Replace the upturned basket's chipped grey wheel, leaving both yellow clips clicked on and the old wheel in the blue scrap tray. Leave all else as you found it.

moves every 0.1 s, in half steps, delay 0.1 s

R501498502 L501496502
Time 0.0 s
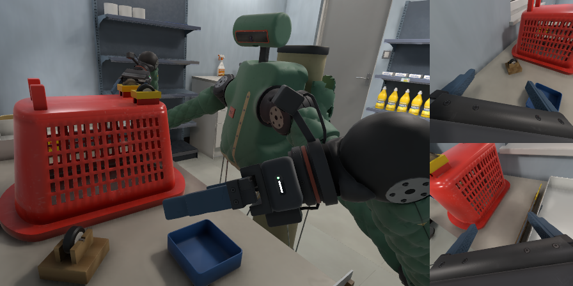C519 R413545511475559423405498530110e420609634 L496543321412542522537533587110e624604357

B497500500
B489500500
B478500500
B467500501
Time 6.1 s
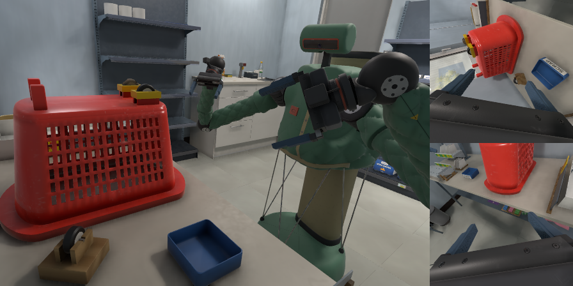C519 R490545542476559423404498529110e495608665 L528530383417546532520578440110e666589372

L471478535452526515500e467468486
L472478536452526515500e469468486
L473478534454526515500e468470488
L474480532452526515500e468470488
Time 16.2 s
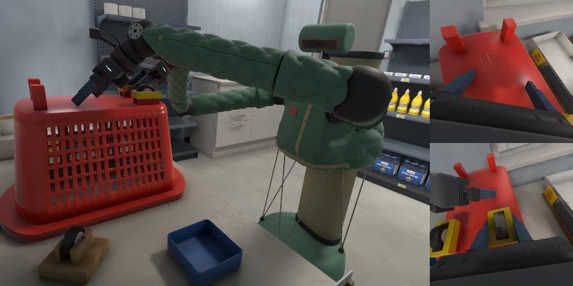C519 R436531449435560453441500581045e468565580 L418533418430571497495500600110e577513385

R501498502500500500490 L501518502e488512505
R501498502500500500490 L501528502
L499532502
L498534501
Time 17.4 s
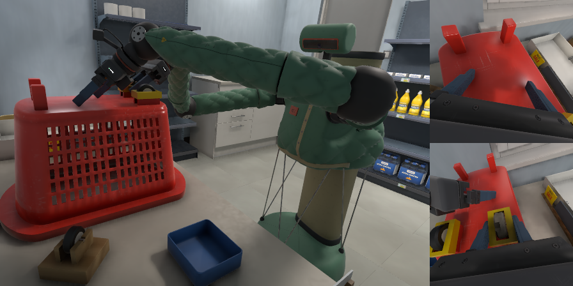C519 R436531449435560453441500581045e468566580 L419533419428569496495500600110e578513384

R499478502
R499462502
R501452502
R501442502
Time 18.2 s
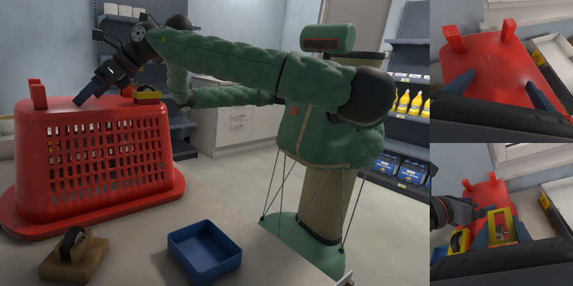C519 R433515454435560454442500581045e467556579 L419533418428569496495500600110e578513384

R451490600e490520572 L500444506
R449496606 L511408518500494500500e485458521
R453494607 L523398534499486502460
R458494598 L537420557496478505460
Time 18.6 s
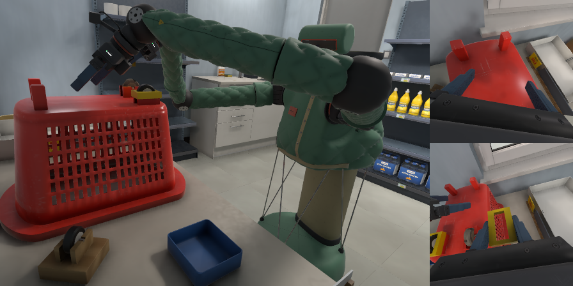C519 R422514474435560453441500581045e465558595 L419522420429570495492500600110e577508386

R460500584 L547450573496470505460
R468504557 L550472582498466506460
R479500535 L550478584498464508500
R492498519 L552482583496464507500e477458533
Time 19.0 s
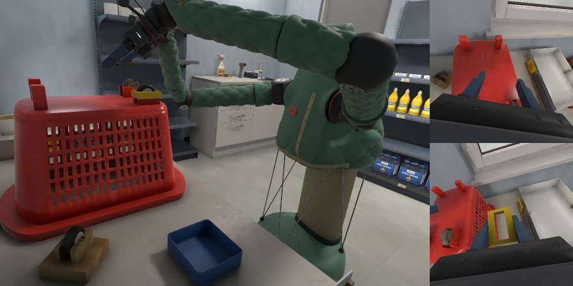C519 R414514489436560453441500581045e464560610 L428512435429567478471501596067e578497389

L555482581498464508500
L546492568498468506500
L533510548498472506500
R501500498 L518520524499480504500
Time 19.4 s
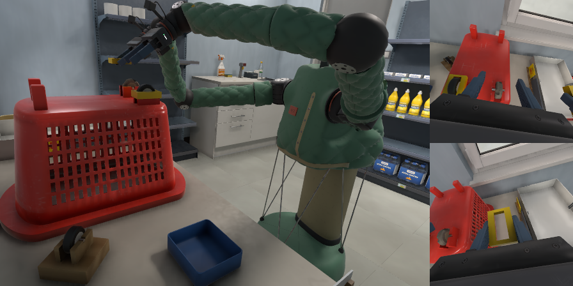C519 R414514491435560453441500581045e464560612 L438510450433563460448500586067e575488395

L508522507499486502500
hold
L504502501
hold
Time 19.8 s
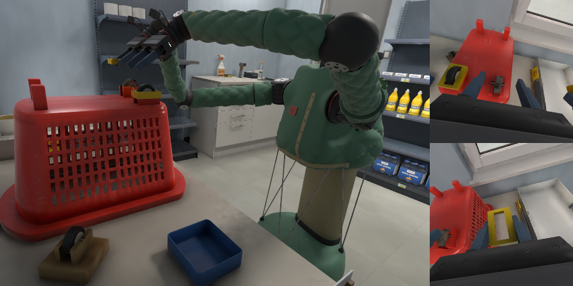C519 R413514490435560453441500581045e465560611 L439513452436562454441500581067e572488398

hold
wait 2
R504496501 L502498499
hold
R504494501
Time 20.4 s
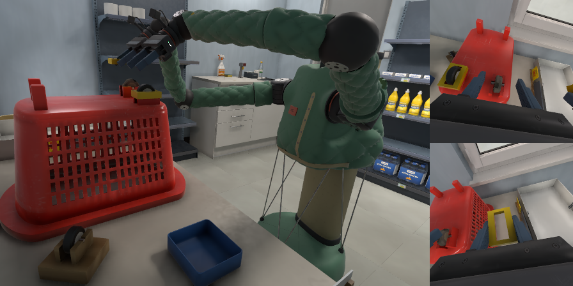C519 R414514490435560453441500581045e464560612 L439514452436562454441500581067e572488398

hold
hold
hold
L499506498500500500471
L497518495
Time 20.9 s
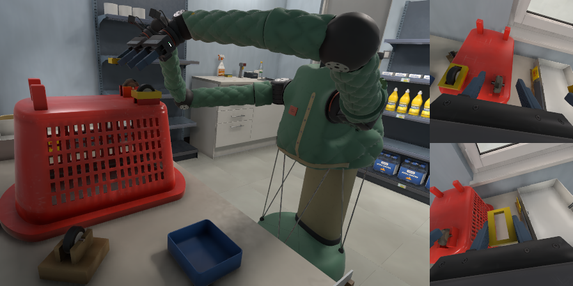C519 R414514491435560453441500581045e464560612 L440514452436562454441500581067e573488398

L495536494500498500500
L494546494e483526501
L494542494
L499526498
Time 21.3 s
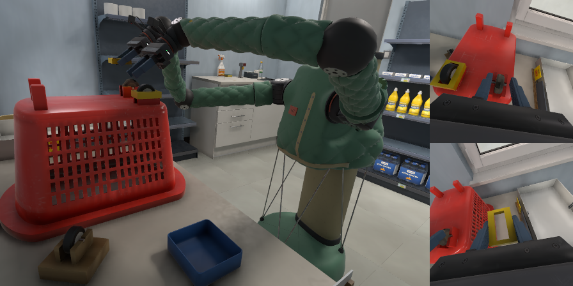C519 R414514490435560453441500581045e464560612 L438521451437562453441500581038e571491397

L502512501
hold
hold
L502496501500500500462
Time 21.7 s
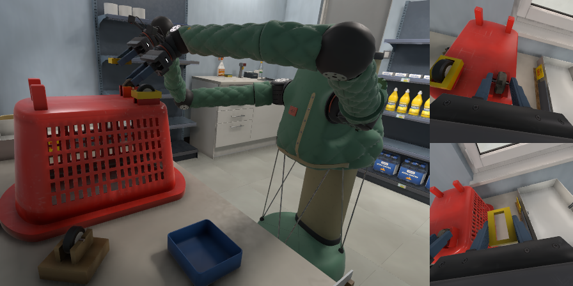C519 R414514491435560453441500581045e464560611 L438525450437562453441500581038e571493397

hold
hold
hold
hold
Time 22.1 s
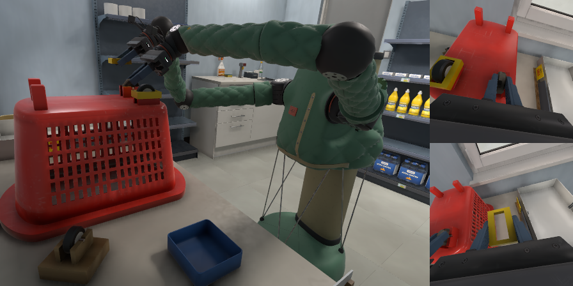C519 R414514491435560453441500581045e464560611 L437525450437562453441500581017e571492397

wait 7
L504484501
L504468501
L504440499
L506422495500498500500
L523420472500496500500e517476499
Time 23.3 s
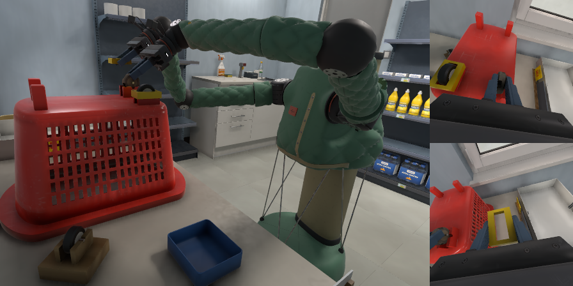C519 R414514490435560453441500581045e464560611 L438519450437562453441500581017e572490397

L542436444500494500500e537484480
L558462419500492500500e553502462
L566490407500490500500e558518453
L567512405500488500500e561526452
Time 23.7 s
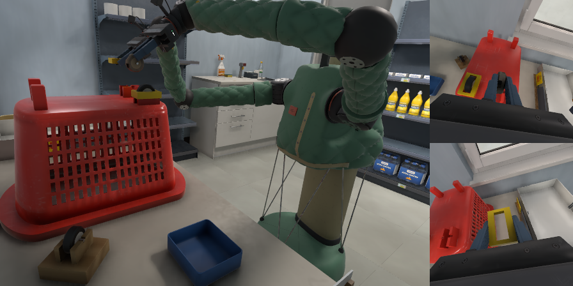C519 R414514491435560453441500581045e464560612 L445506440439562451438500578017e581485393

L564522407500488500500
L562534414500490500500
L561544418500490500500
L557556421501488498500e552542461
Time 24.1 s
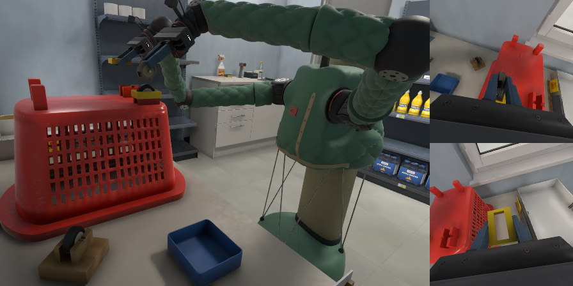C519 R414514490435560453441500581045e464560612 L458511421442562446432500573017e596491383

L557562423501488498500e548544465
L554564426500490500500e550544467
L554566426500490500500
L553564430501490498500
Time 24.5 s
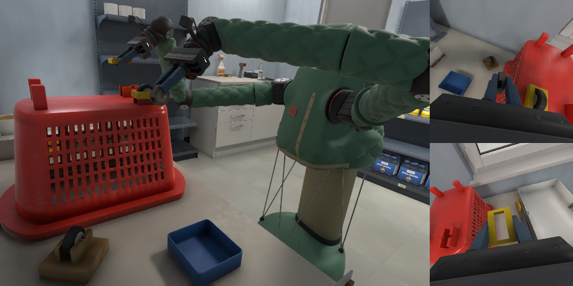C519 R414514490435560453441500581045e464560611 L470524404447562442426500568017e609499374

L553564430501488498500
L553566428500488500500
L554566426500490500500e550542480
L553564428500490500500e550540482
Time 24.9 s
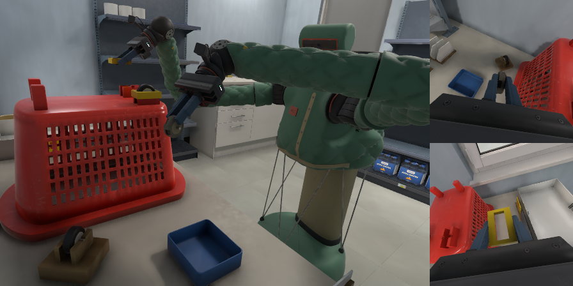C519 R414514490435560453441500581045e464560612 L481538388452563439421500561017e622509368

L553562428500490500500e546540485
L554566426500488500500e544542486
L553568428500490500500e545540489
L550568434500490500500
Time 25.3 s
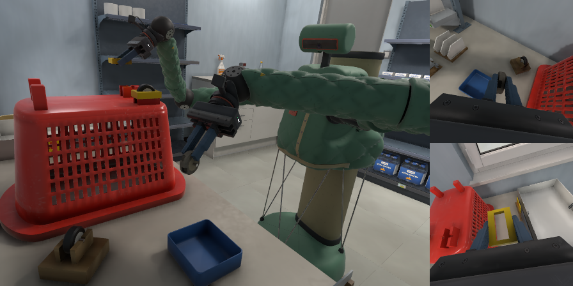C519 R414514490435560453441500581045e464560612 L492553372457563435417500555017e635517365

L548572439500492500500
L534572458500494500500
L519568479
L506552494
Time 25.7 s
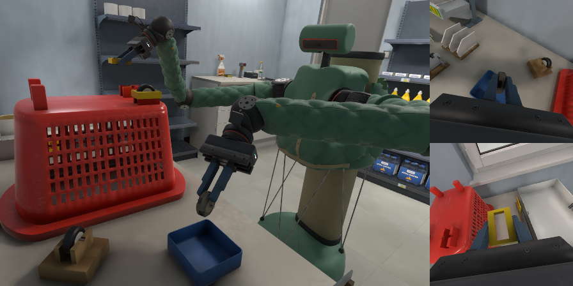C519 R414514490435560453441500581045e464560612 L501568360460563433414499551017e644525363

L502532501
L501512502
hold
L501496502
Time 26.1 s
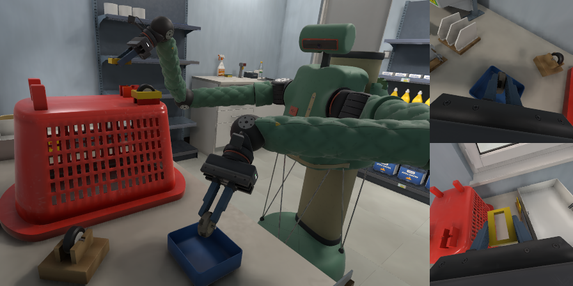C519 R414514490435560453441500581045e464560612 L502577358461563433414500550017e645528362

hold
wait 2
L499496504e483494501
hold
L501494504
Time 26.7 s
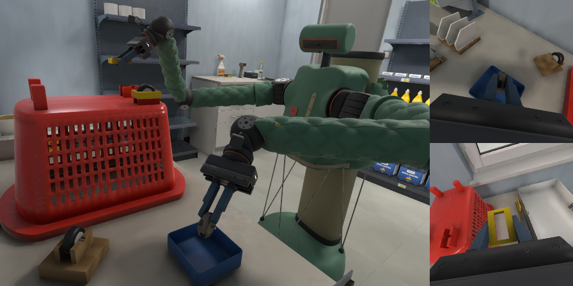C519 R414514490435560453441500581045e464560612 L501577358461563433414500550017e645528362

hold
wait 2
L499502502
L499512502
L501530502
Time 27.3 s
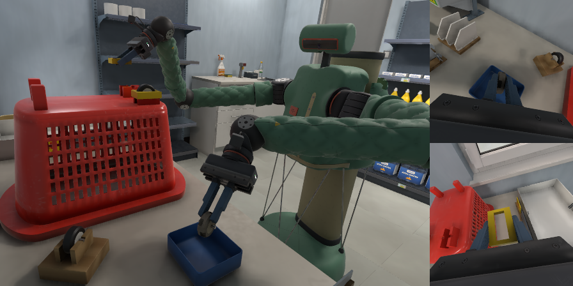C519 R414514490435560453441500581045e464560612 L501577359461563433414500550017e645527362

L501542502
L501550502
L501544502
L503534503
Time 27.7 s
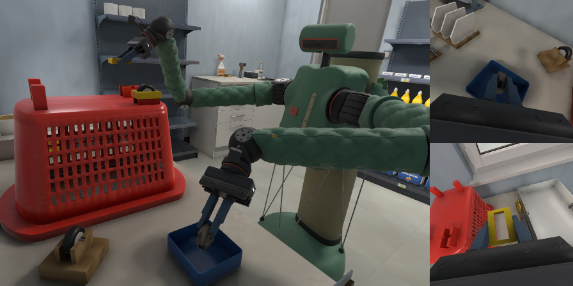C519 R414514490435560453441500581045e464560612 L501586359461563433414500550017e643530362

L501518502500498500529
L501508502
hold
hold
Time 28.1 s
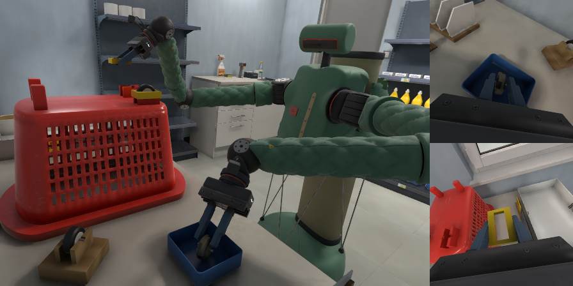C519 R414514490435560453441500581045e464560612 L501592359461563433413500550038e642532362

hold
hold
hold
hold
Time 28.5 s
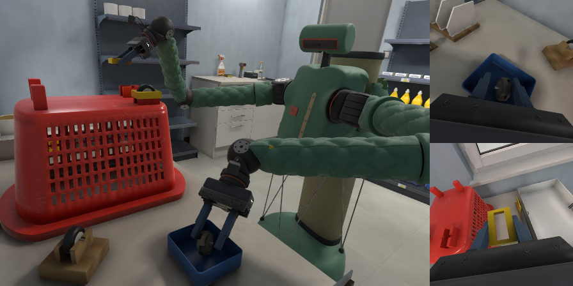C519 R414514490435560453441500581045e464560612 L501592359461563433413500550046e642532362

hold
hold
L501484502e489488501
L501468502e487486502
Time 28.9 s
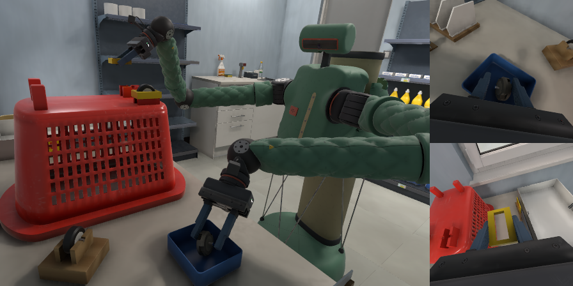C519 R414514490435560453441500581045e464560612 L501592359461563433413500550046e642532362

L501440502
L499418502
L491400501501500498500
L477398501505496497520
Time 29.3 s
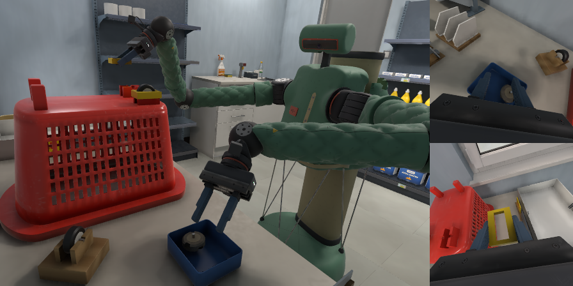C519 R414514490435560453441500581045e464560612 L501579359461563433413500550046e644528362

L447412496509490497500e428458509
L420438494516486496500e393460515
L402468493519484493500e372466522
L396488491521482492500e364478528
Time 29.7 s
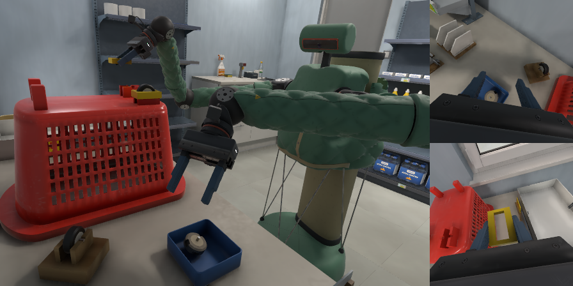C519 R414514490435560454442500581045e465560612 L488564357468570436410498543066e633521364

L396496491521482494500e362490533
L395498493521482494500e364496540
L395498493521482494500e358500549
L394496493521482494500e353506558
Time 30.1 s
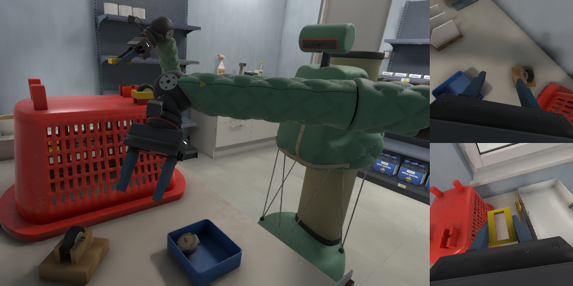C519 R414514490435560453441500581045e464560612 L466564355480581445405498530066e607516370

L394500493523480494500e350514567
L397508494523480494500e349522577
L421528497521482494500e369534573
L450548499519484493500e395544562
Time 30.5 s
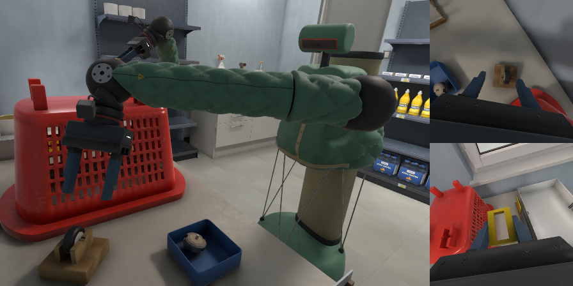C519 R414514490435560453442500581045e464560612 L444565353492590458401499516066e579517383

L477548499514486496500
L494532500507492498500
L502514501
hold
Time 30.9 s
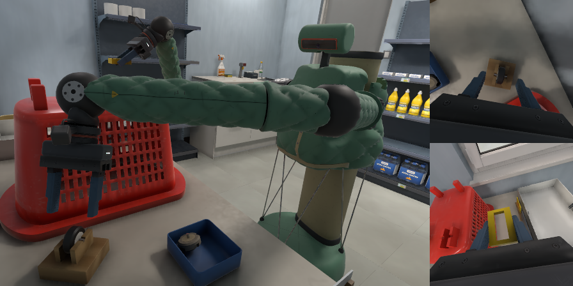C519 R414514490435560453441500581045e464560611 L439575353498594466400501508066e567522389

hold
hold
hold
L503496503
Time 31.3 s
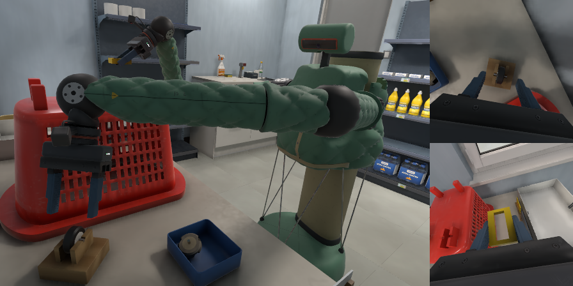C519 R414514490435560453442500581045e464560612 L439575353498594465400501508066e567523390

hold
hold
hold
hold
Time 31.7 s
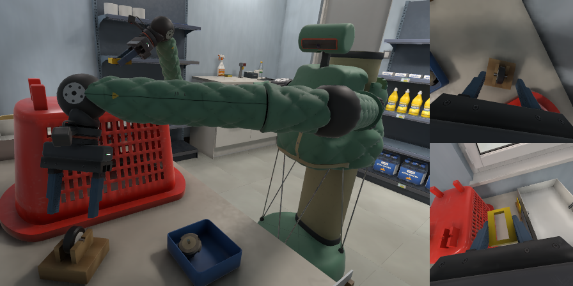C519 R414514490435560453441500581045e464560612 L439575353498594465400501508066e567523389

hold
hold
hold
hold
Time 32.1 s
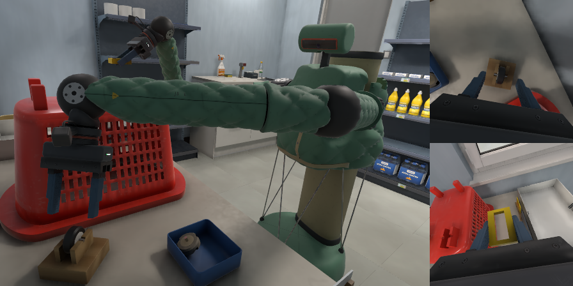C519 R414514490435560453441500581045e464560612 L439575353498594465400501508066e567523389

hold
hold
hold
hold
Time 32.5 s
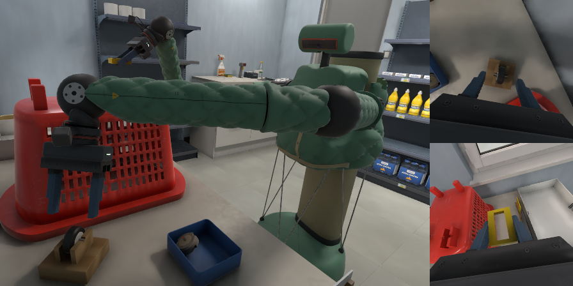C519 R414514490435560453441500581045e464560612 L439575353498594465400501508066e567523389

hold
hold
hold
hold
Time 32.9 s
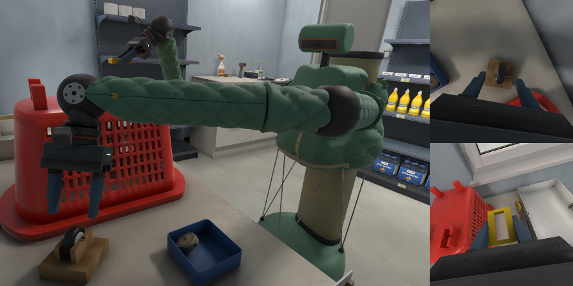C519 R414514490435560453441500581045e464560612 L439575353498594465400501508066e567523389

hold
hold
hold
hold
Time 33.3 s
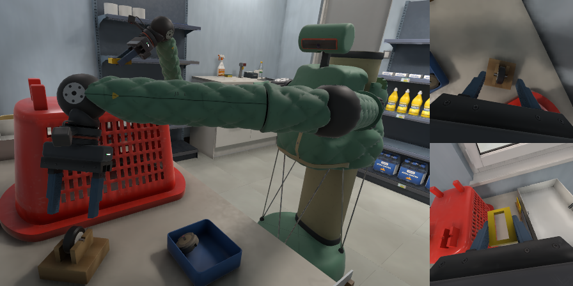C519 R414514490435560453441500581045e464560612 L439575353498594465400501508066e567523389

hold
L500504500502498501472
L501516496
L502534492
L504544489499500502500
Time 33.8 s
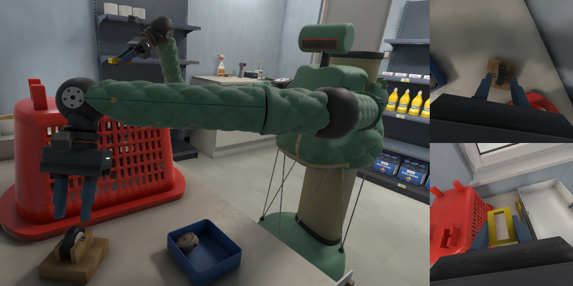C519 R414514490435560453441500581045e464560612 L439578352498594466400501507038e567524390

L501540490
L501524496
L501510502
hold
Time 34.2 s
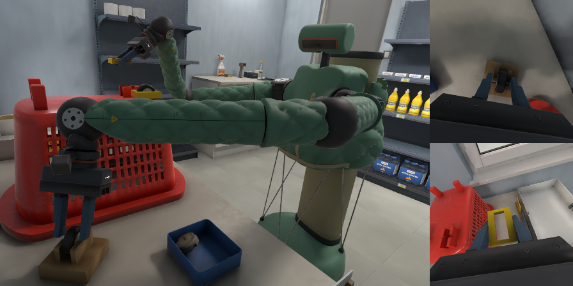C519 R414514490435560453441500581045e464560612 L439586350497594466400500507038e567529389

hold
L502494501500500500462
hold
L501496502
hold
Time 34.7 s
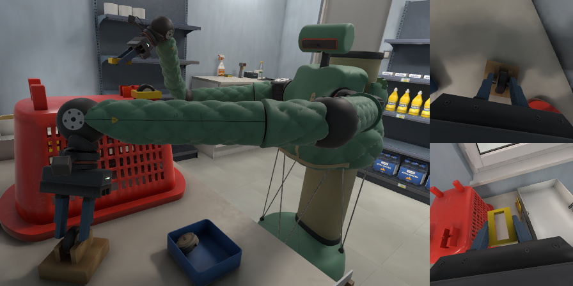C519 R414514490435560453441500581045e464560612 L439586350497594466400500507023e567529389

hold
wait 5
L503496503
hold
hold
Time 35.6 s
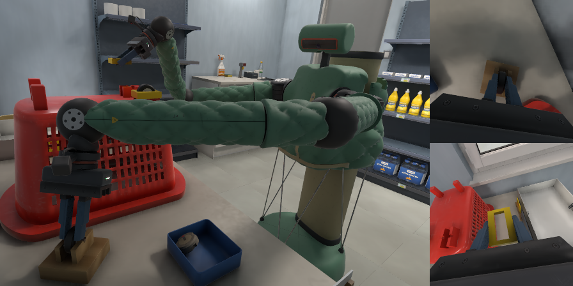C519 R414514490435560453441500581045e464560612 L439586350497594466400500507017e567529389

hold
L501484502
L501470502e475494520
L503442503
L503420505
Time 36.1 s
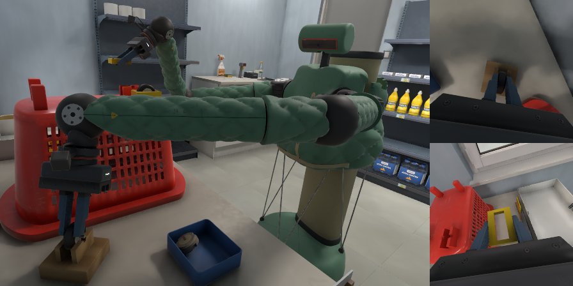C519 R414514490435560453441500581045e464560612 L439582350497594466400500507017e567527389

L503402511498504501500
L501394517495508503500e484464518
L501390525493512504500e493458515
L498388533490516505500e496458513
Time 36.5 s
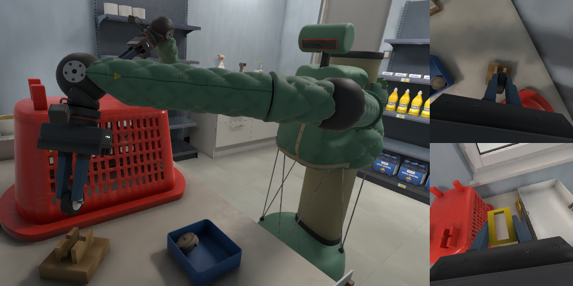C519 R414514490435560453441500581045e464560612 L439563352495593464401499511017e569519389

L500390535489518507500e499462510
L499388537489518507500e498462512
L500392540488520505500e498462514
L499394546488520505500e495464515
